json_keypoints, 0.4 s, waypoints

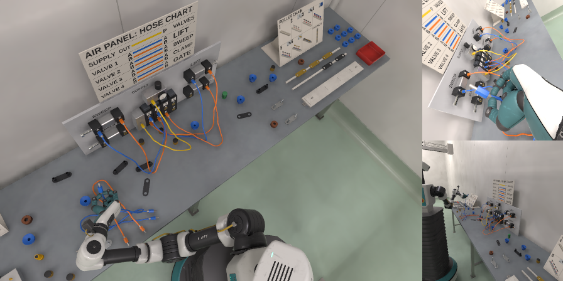R 493 -381 1217, 43 -84 -34, -90 -38 -19, 0, tips 17 37 106, 19 54 108, 7 45 62, -10 43 56, -22 42 51. Base. Camera 251 -63 2301, -16 -41 -90, -98 14 11
{"arm": {"points": [441.4, -280.3, 1257.8, 501.7, -377.2, 1219.4, 483.6, -384.8, 1215.5], "thumb": [17.1, 37.5, 105.9], "index": [19.2, 54.0, 107.7], "middle": [6.7, 45.4, 62.3], "ring": [-10.4, 42.9, 55.7], "little": [-22.1, 42.0, 50.6]}, "base": [0.0, 0.0, 0.000]}

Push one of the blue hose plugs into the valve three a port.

{"arm": {"points": [318.6, -330.9, 1374.6, 395.7, -420.9, 1353.4, 379.5, -431.2, 1347.7], "thumb": [19.3, 50.0, 98.6], "index": [21.4, 41.7, 99.7], "middle": [6.7, 45.5, 62.2], "ring": [-10.6, 43.2, 55.6], "little": [-21.6, 41.5, 51.0]}}
